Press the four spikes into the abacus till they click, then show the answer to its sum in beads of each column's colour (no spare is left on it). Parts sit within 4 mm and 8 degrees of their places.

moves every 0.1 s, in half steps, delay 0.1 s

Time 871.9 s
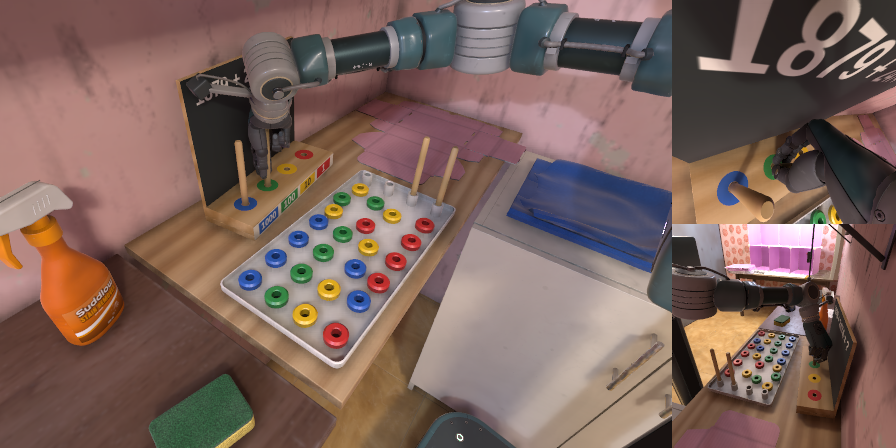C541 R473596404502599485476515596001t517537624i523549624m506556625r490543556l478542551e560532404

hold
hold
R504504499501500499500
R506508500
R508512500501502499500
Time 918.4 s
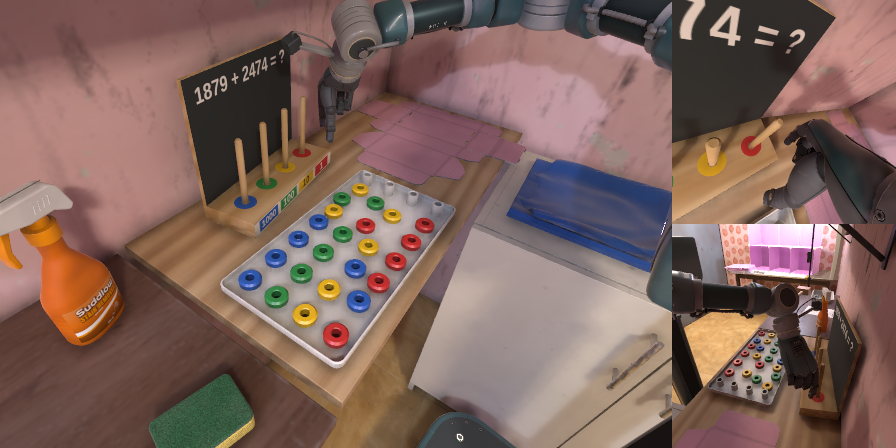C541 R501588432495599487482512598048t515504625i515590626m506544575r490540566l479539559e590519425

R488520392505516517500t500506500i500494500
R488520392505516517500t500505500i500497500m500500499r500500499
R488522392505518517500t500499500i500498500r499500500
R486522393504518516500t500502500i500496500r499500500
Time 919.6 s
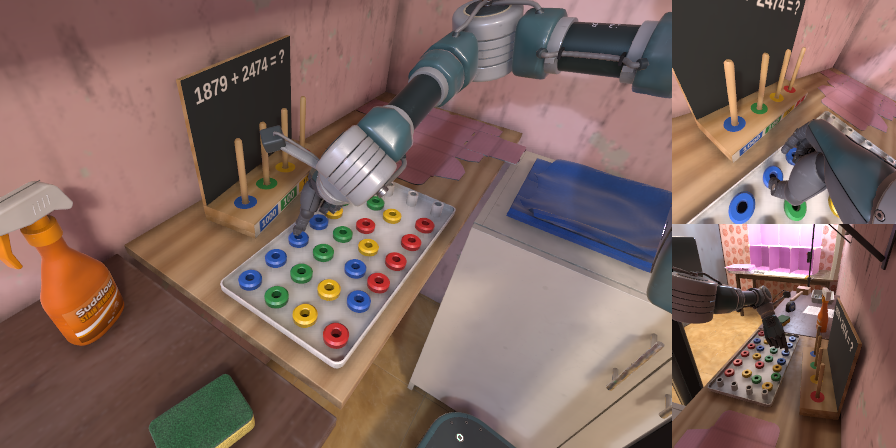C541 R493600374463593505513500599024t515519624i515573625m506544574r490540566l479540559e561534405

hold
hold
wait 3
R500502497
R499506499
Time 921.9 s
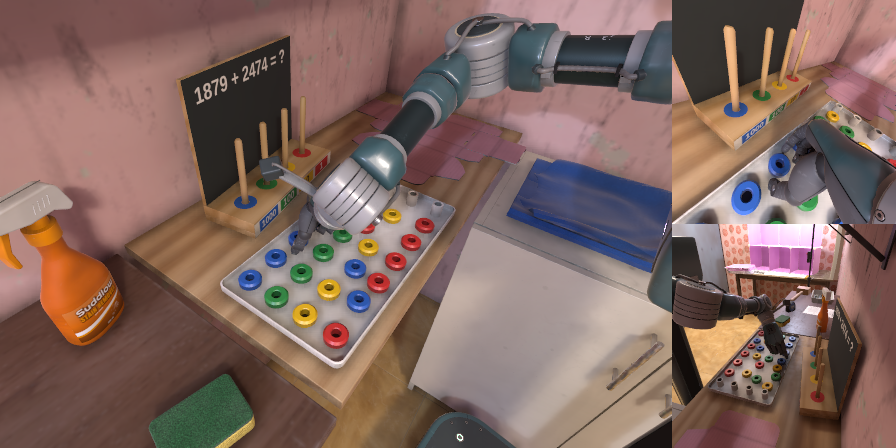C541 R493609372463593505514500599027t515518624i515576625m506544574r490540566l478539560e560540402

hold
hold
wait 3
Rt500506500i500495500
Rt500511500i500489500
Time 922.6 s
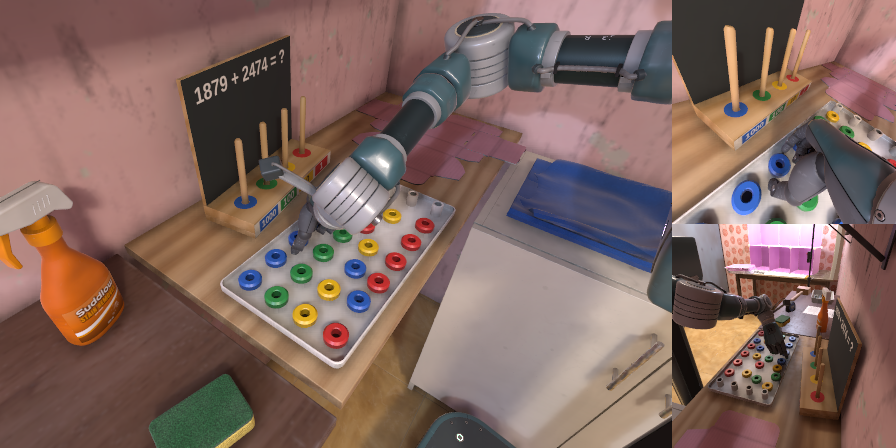C541 R493609372463593505514500599027t515517624i515576625m506544574r490540566l478539560e560539402

Rt500502500i500499500
Rt500505499i500495499m500500499r500500498l501500499
Rt500509498i501492498m500500497r500500497l501500497
Rt500512498i501489498
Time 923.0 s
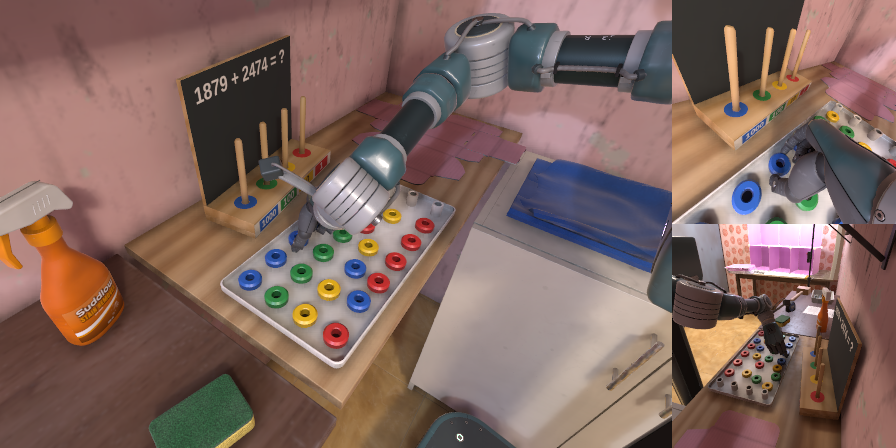C541 R493609372463593505514500599018t516524624i515570625m506544574r490540566l479539559e559539402

R500486497t500510498m500500497r500500497l501500497
R500468497t500506499i500495499m500500497r500500497l501500498
R494448505t500502500i500497500m500500497l500500498
R486438518499498501500m500500497r500500497l500500498
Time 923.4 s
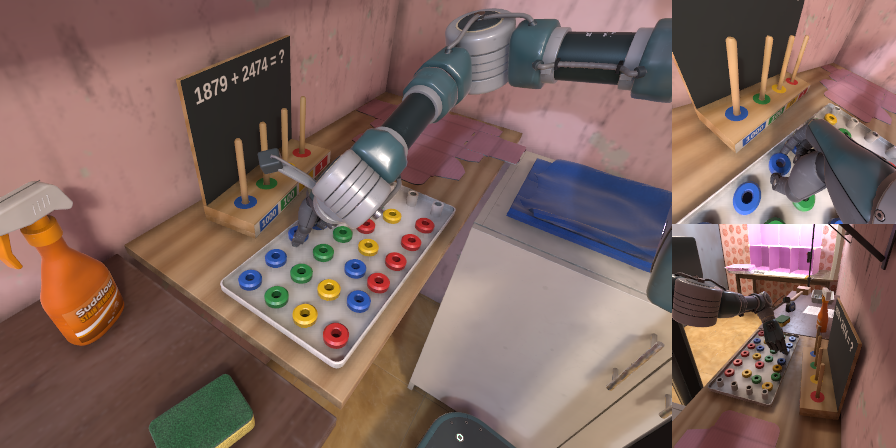C541 R493605372463593505514500599016t515525624i515569625m506544570r490540562l479539556e559538403

R475428531m500500497r500501498l500501498
R464418544499498501500t501505499i501495499
R457410548
R455408549
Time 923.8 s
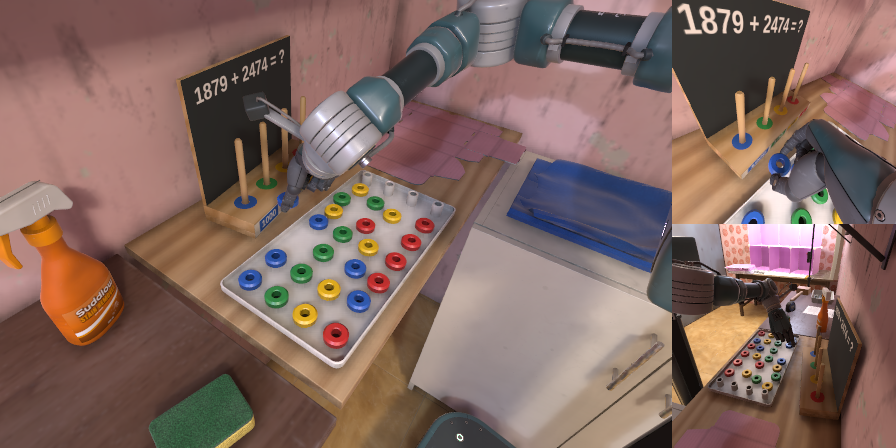C541 R487590380462593503512502599017t515524624i516569625m506544566r490541560l479540554e561529406

R453412543503502500500
R450416537503504500500
R455430528503504500500
R464448520503504500500
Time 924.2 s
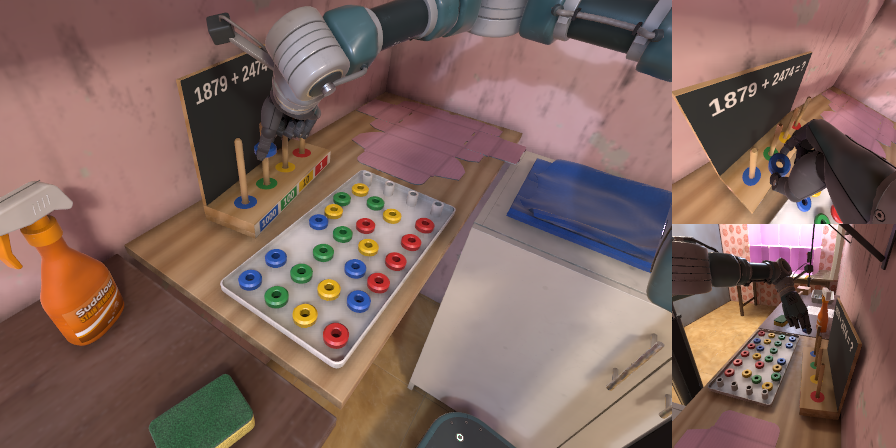C541 R477572389463593505514500599017t515525624i516569625m506544566r490541559l479540554e561519406

R478470509
hold
hold
R501500499
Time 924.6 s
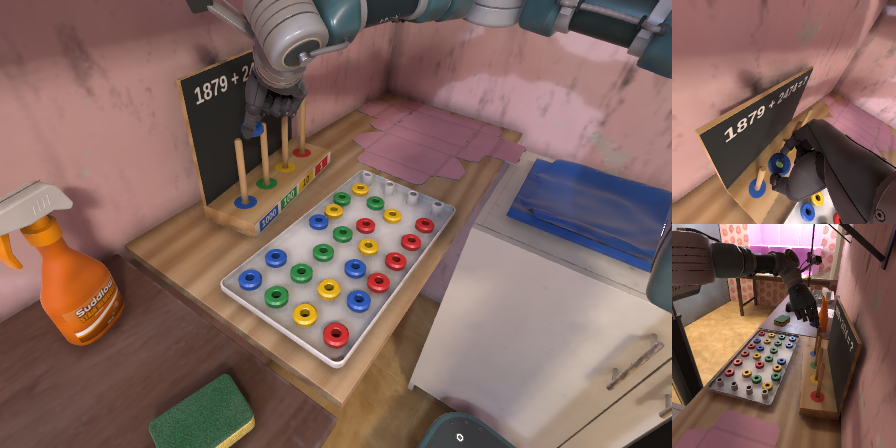C541 R473567391463593506515500599017t516525624i516569625m506544566r490541559l479540554e559515403

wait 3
R500500497
R496500496
R493500495
R492500494
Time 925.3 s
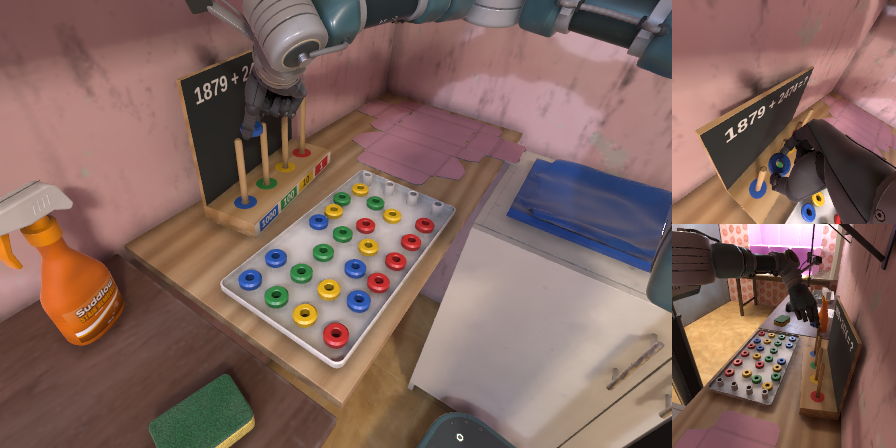C541 R473567391463593506515499599017t516525624i516569625m506544566r490541559l479540553e559515403

R492502494
R492502494
R490500495
R490500495
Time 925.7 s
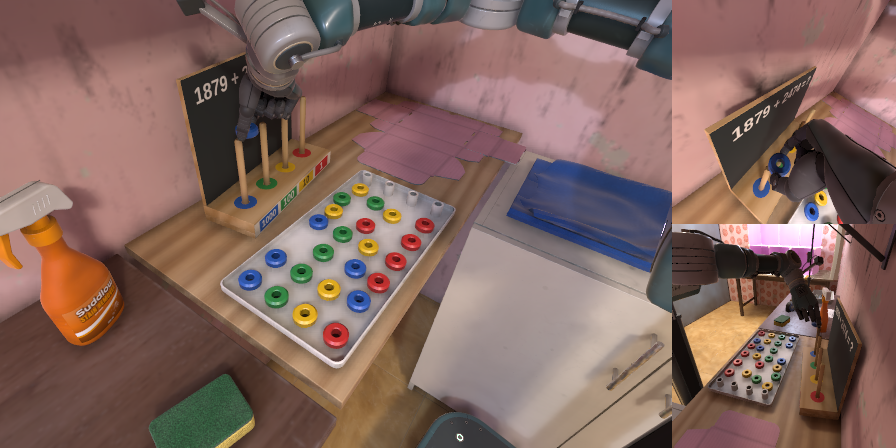C541 R471568390463593506515499599017t516525624i516569625m506544566r490541559l479540553e558515402

R492500494
R492502494
R490500493
R490500495
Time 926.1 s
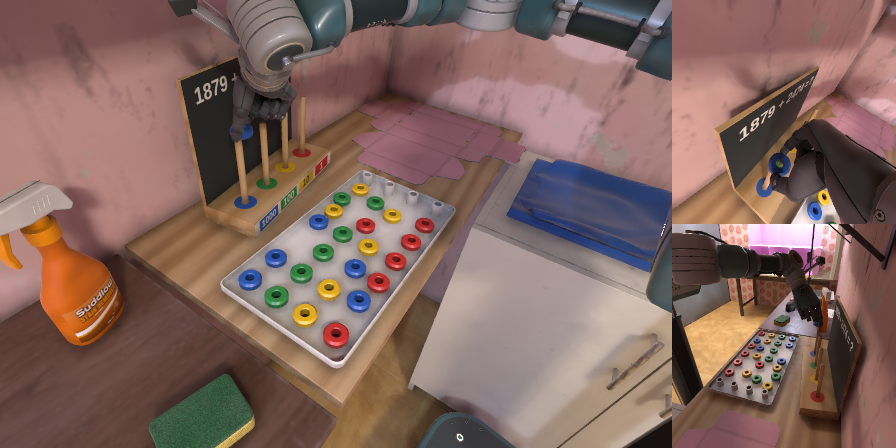C541 R469568390463593506515499599017t516525624i516569625m506544566r490541559l479540554e556516400

R492500497
R496504496
R499508496
R500510497
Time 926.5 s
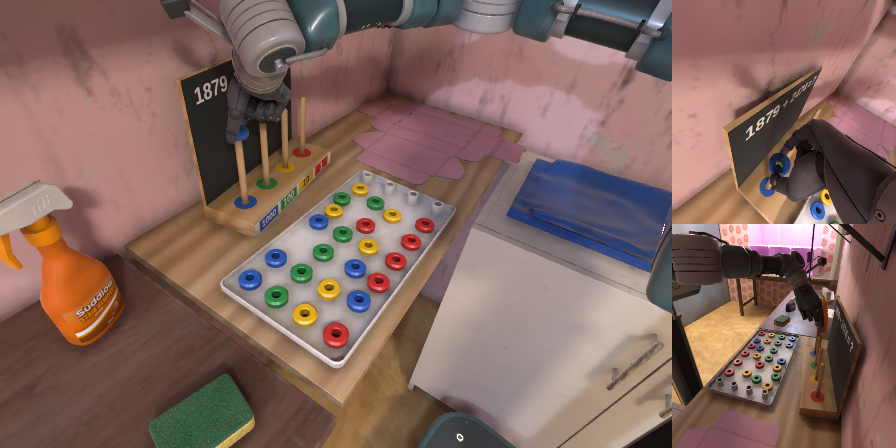C541 R467569389463593506515499599017t516525624i516569625m506544566r490541559l479540553e555516399

R501510499
R501510499
R501508499
hold
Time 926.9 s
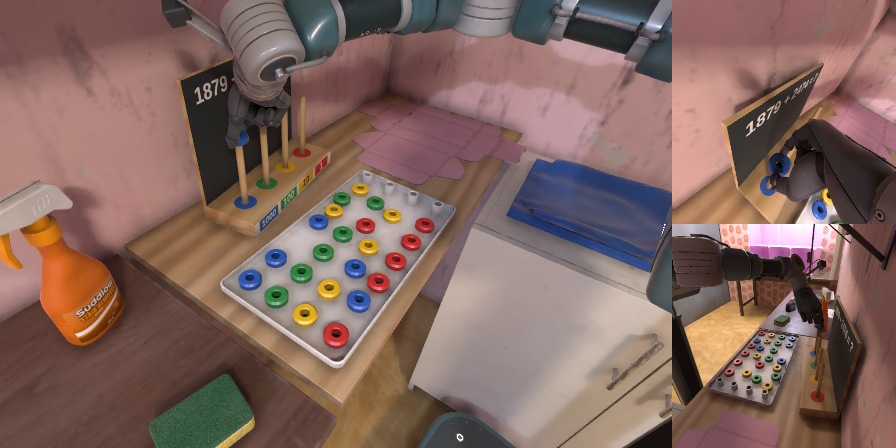C541 R467571389463593506515499599017t516525624i516569625m506544566r490541559l479540553e555517399

hold
R503502497
R503518497
R501538499
R499556499
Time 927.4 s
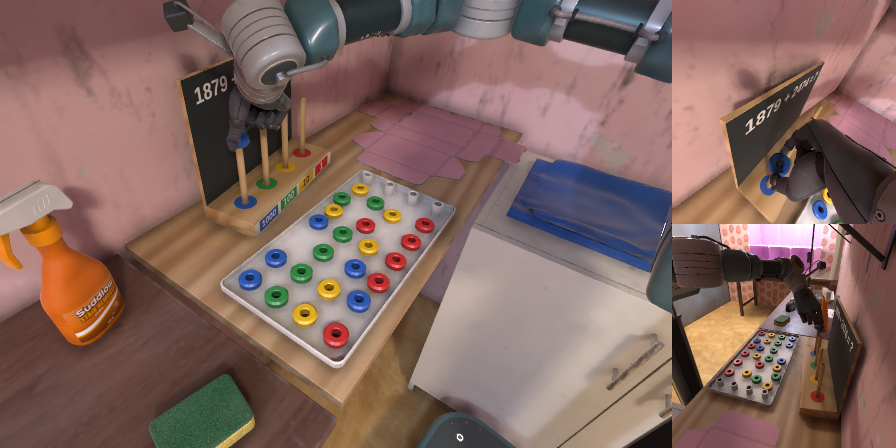C541 R467573389463593506515499599017t516525624i516569625m506544566r490541559l479540553e555518399

R499566499
R503578497
R503582497500500500500t502505499i500495499m500500501r500501500e500564494
R501574499e500574492
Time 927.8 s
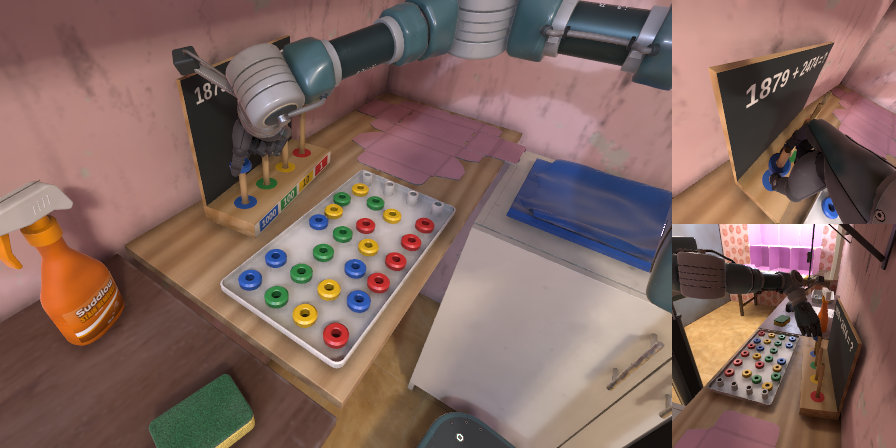C541 R467586389463593506515499599017t516525624i516569625m506544566r490541559l479540553e554525398

R501560499e503568492
R501542499e505548493
R503532497e502536493
R501516499e502520496
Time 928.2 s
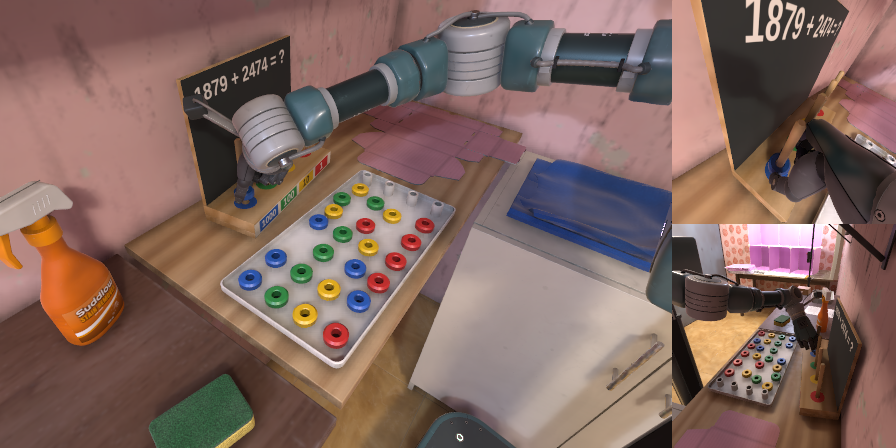C541 R467599389463593506515500599017t517525624i515569625m506544567r490541559l479540553e555538397

Rt499505499
hold
hold
hold
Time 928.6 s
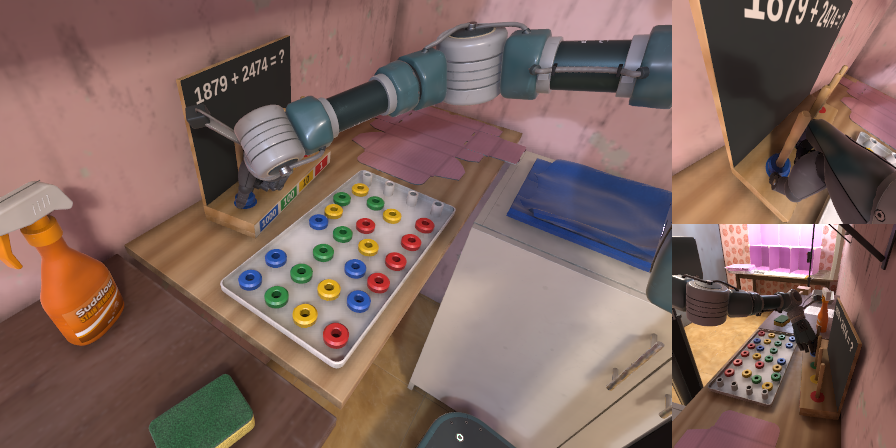C541 R467601389463593506515500599017t516525624i515569625m506544567r490541559l479540553e555541396

hold
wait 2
Rt500503500i500498500
Rt501500500i500499500
Rt500499500i500501500
